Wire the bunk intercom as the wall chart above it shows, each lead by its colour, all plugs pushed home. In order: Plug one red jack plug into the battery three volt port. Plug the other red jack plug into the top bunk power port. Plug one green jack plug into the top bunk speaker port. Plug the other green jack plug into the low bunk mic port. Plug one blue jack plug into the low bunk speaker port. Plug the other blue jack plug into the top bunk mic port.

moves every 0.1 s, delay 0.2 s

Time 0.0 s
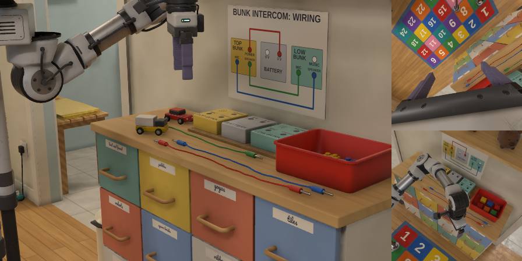C515 R491558592501600500483500599110e474526677

hold
R500503500
R500509500e500509500
R500518500e500518500
R500525500e500525500
R500528500e501526501
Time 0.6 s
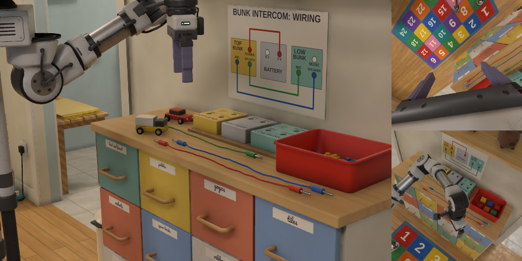C515 R491560592501600500483500599110e474527677

R500526500e501524501
R500522500e500521500
R500517500e499519499
R500510500e499514499
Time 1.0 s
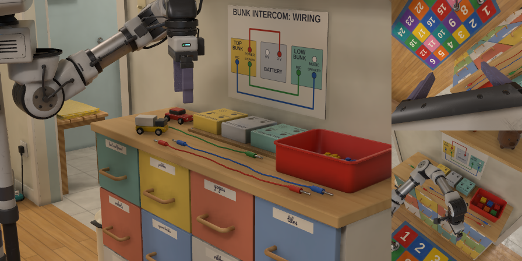C515 R491571592501600500483500599110e475537678

hold
hold
hold
hold
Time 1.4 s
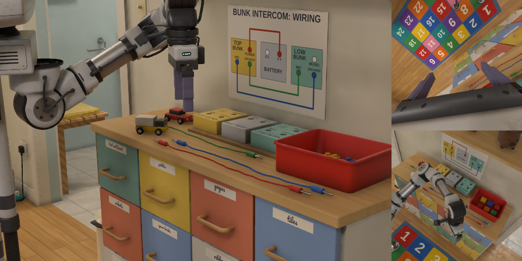C515 R491574592501600500483500599110e474543677

hold
R503501501500493499460
R506502503501484499460
R510503505501473498460
R513504506502466497500e498499501
